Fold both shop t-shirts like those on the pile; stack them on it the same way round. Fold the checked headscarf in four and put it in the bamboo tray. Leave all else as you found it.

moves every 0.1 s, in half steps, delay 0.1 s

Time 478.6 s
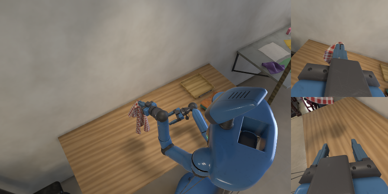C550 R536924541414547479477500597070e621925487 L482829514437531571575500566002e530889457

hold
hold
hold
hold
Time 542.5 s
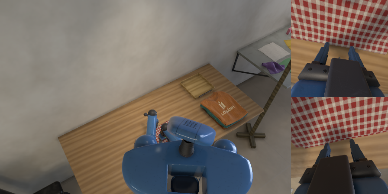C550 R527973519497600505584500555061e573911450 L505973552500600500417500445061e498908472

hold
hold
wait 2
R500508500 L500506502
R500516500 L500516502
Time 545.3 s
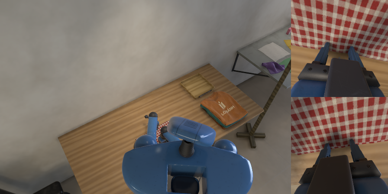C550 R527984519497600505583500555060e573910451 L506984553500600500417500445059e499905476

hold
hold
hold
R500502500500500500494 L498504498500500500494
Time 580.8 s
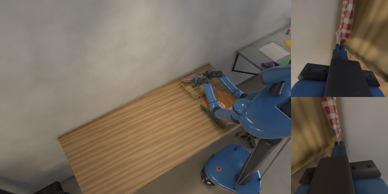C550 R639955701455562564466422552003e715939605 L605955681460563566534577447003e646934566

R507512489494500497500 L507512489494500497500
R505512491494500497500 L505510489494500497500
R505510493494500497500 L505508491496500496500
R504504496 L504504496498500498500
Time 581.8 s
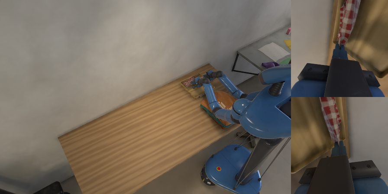C550 R640958698457568559463427557003e716940605 L607959678462569562537573443003e647935565

R507512487493500495500 L507512487494500497500
R509514485491500495500 L509512485491500495500
R510516483491500495500 L510516483489500493500
R512520481489500493500 L512520483489500493500
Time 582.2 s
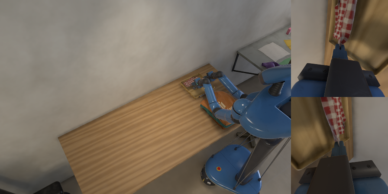C550 R642962695460573555460432561003e716940604 L609962675465574558540568438003e647935565

R512524479487500493500 L512524481489500493500
R512526479487500493500 L514526477487500493500
R514528479487500491500 L514528477485500491500
R516528476485500491500 L514530477487500491500
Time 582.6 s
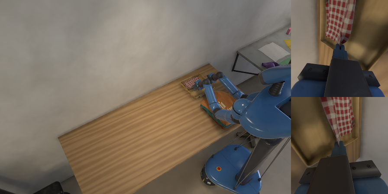C550 R645967691464579549457439567003e716941604 L612967671468580552543561433003e647936564

R514530477487500491500 L514530477487500493500
R514530479489500493500 L514530477487500493500
R512526481489500493500 L512526481489500493500
R510524483489500495500 L510524483491500493500
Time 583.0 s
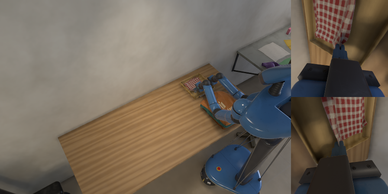C550 R648973686469585542454448572003e717941603 L615974666473586544546551428003e647937563

R507520485492500497500 L507520487493500495500
R507518489494500497500 L505516489494500497500
R507514491496500496500 L505512489
R505510491496500496500 L505510491496500498500
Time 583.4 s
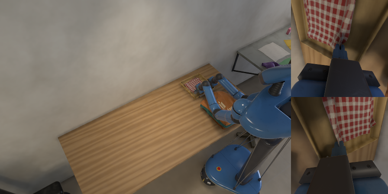C550 R649978684471589537452454575003e717942603 L616978663476589539548546425003e647937563

R503508494 L505510493
R502506496 L504506496498500498500
L502504498
hold
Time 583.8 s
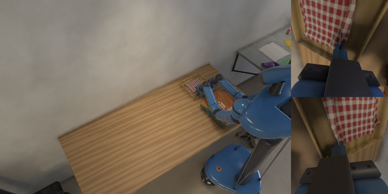C550 R650980682472589535452455575003e718942602 L617980662477590538548544424003e647937562

hold
hold
R502498498500500500517 L502498498500500500517
hold
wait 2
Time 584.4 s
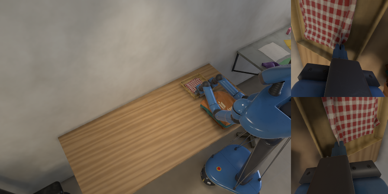C550 R650980682472589535452455575003e718942602 L617980662477590538548544424009e648938562

hold
hold
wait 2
R502498498498500498500 L502498498
L502498496498500498500
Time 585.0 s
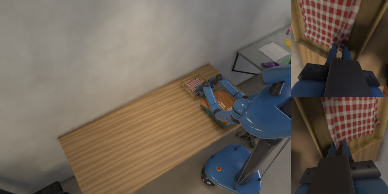C550 R650980682472589535452455575020e718942602 L617980662477590538548544424020e648938562

R502498496 L502498496
R502496496498500498500 L502496496498500498500
R504494496496500498500 L504494496498500498500
R504494496 L504492496498500498500
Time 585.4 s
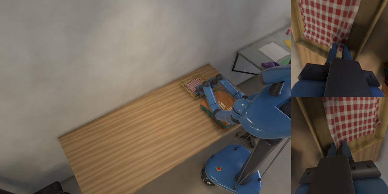C550 R651979682473590534451457576020e718942602 L618979661478591536549542424020e647938562

R503492494498500498500 L503492494496500498500
R503490492496500496500 L503490494496500498500
R505488491496500496500 L503488494496500498500
R505488491496500498500 L505488491496500496500
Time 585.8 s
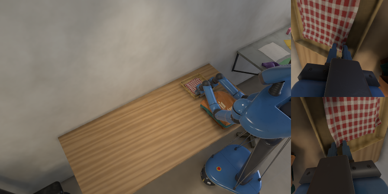C550 R651977680475591531451460577020e717941603 L618978660479592534549540423020e647937563

R507484489494500499500 L507484489496500496500
R507482489494500497500 L507480487494500497500
R507478489493500495500 L509476489494500497500
R507474487493500495503 L507474489494500497503
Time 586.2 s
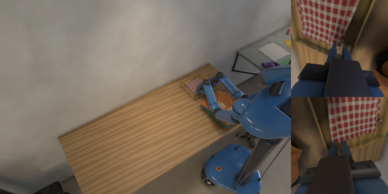C550 R653974678476593528450464579020e717941604 L620974658481593531550536421020e647937563

R507470487 L507472487
R507468487498500500507 L507468487498500498507
R507464489 L507464489
R505460491502500502504 L505462491502500502510
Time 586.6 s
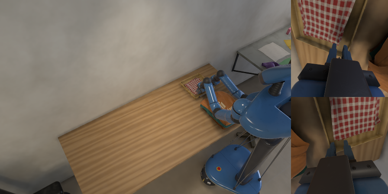C550 R655967675478594525449467580027e716940604 L621967655483595528551532420027e647936564

R503460494504500502500 L503462492
R505464491504500502507 L503462492502500502507
R503464494504500504500 L504462496506500503500
R504466496506500503505 L504466496507500505505
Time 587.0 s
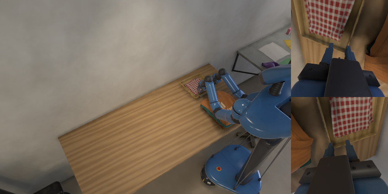C550 R655959674477593527450465579038e716940604 L622960653482594529550534421038e648936564

R504466496506500503500 L503468494507500505500
R504470496506500503504 L504470496506500503504
R504474498506500503500 L502474496506500501500
R502476498504500504503 L502476496504500504503
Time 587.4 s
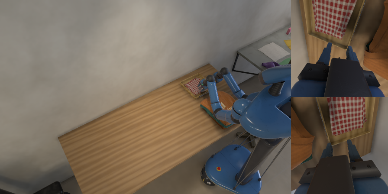C550 R656952673474591532451460577047e716941603 L623953652479592534549540423047e649937563

R502478498504500502500 L502478498504500504500
R502480498504500502500 L502480498
R502488498 L500488498
hold
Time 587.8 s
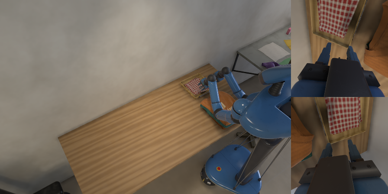C550 R657947672473590535452456576050e716941603 L623948652477590537548544424050e649937563

R500498500 L500498500
hold
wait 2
R500496500 L500496500
R500488500e500488500 L500488500e502488498
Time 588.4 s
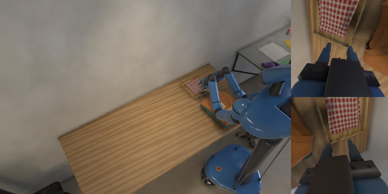C550 R657947672473590535452456576050e716941603 L623947652477590537548543424050e649937563

R500474500e502474498 L500474500e502474496
R500462498e502462498 L500462500e502464498
R502454498e498458502 L502454498e500460500
R500450498e498456504 L500450498e500458502
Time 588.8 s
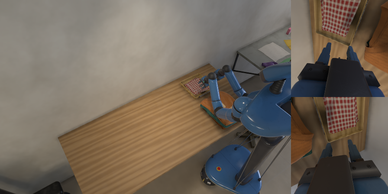C550 R657939672473590535452456576050e716933603 L623939652477590537548544424050e649929563

R500452500e498456502 L500452500e500458502
R500456500e500458500 L500456500e500460500
R500458500e500460500 L500460500e502460498
R500460500e500460500 L500460500e502460498
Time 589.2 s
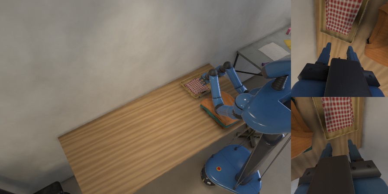C550 R657930672472590535452456576050e715926604 L623930652477590537548544424050e649922564

R500460500e500460500 L500460498e502460498
R502460500e502460500 L500460498e502462498
R502458500e500460500 L500458500e502460500
R500458498e500460500 L500458500e502460500
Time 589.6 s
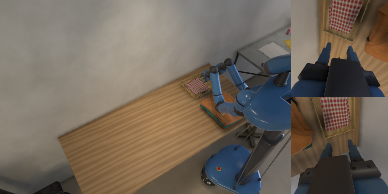C550 R657920672473590535452456576050e715915604 L623920651477590537548544424050e649911564

R500460498e500460500 L502460500e502462498
R500462500e502462500 L502462500e502462498
R500464500e502462498 L500464500e502462498
R500472500e504464496 L500472500e501464494
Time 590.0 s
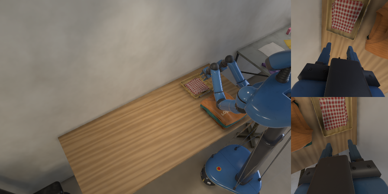C550 R657912672473590535452456576050e715908604 L623913652477590537548544424050e649904564

R500484500e504478496 L500484500e501478494
hold
hold
hold
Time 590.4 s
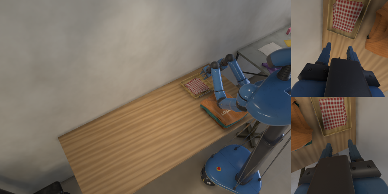C550 R657909672473590535452456576050e716903603 L623910651477590537548543424050e649899563

R500498500
hold
R506498495500500500503 L497496492502500502503
R513496493502500502500 L494496480
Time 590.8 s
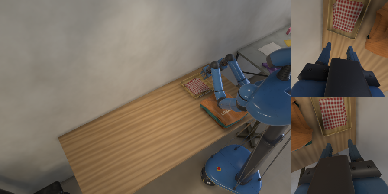C550 R657909672473590535452456576050e716903603 L623910652477590537548544424050e649899563

R521496492502500502507 L491496471502500502507
R527496489504498502500 L489496465502502502500
R531494487504498502512 L486494459504502502505
R537494484504500502500 L483494453504502502500
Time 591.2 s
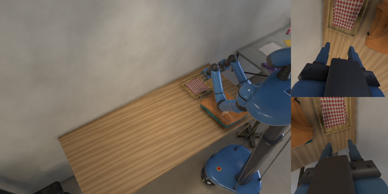C550 R662909670471588537452453574055e719905601 L621909645476589539547546425062e649902559

R545494484504500502507 L481494446504502504507
R550494481506500501500 L478492438506502503500
R554492479506498501507 L475492432506504503507
R556492477506498501500 L475492428505504506500
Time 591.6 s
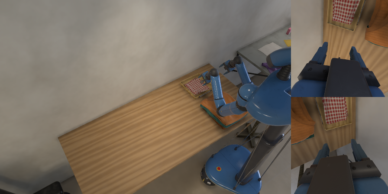C550 R672907667470586540452450572075e725910597 L616907632475586544545551426075e648908550

R556492477506500503507 L475492428505502506507
R554492479506500503500 L473492430506502503500
R550494481506498501505 L476492436506504503505
R545494484506498501500 L478494442
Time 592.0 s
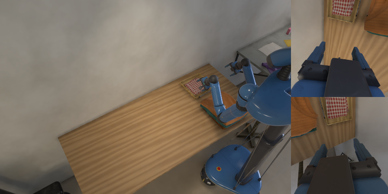C550 R684906662467583544453445569088e733914590 L611906617474583549541555428088e647913538

R539494486504500502504 L481494450502502502504
R533496489504500502500 L484496457504502504500
R527496489 L487496465
R523496490502500500500 L489496471502500502500
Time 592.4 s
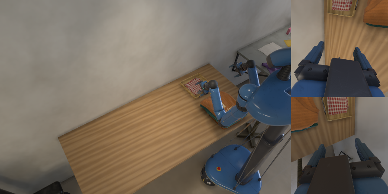C550 R692905659466581547453442566092e738916585 L607905606473581552538559428092e648916529

R517498492502500500500 L494496478
L497500490
hold
hold
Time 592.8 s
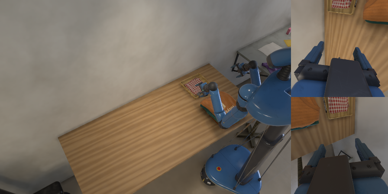C550 R695904657466581548453441566092e740917583 L606904602472580552538559429092e648917526

hold
hold
hold
hold
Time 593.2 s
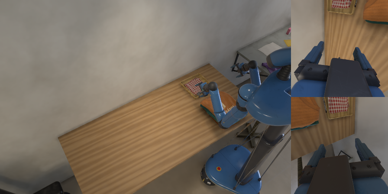C550 R695904657466581548453441566092e740917583 L606904603472581552538559429092e648917526

hold
hold
hold
hold
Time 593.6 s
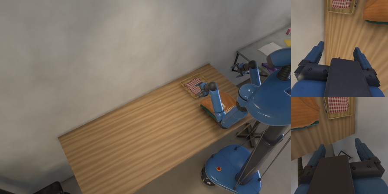C550 R695904657466581548453441566092e740917583 L606904603472581552538559429092e648917526

hold
hold
hold
hold
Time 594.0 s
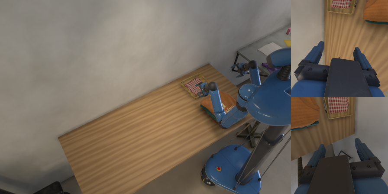C550 R695904657466581548453441566092e740917583 L606904603472581552538559429092e648917526

done
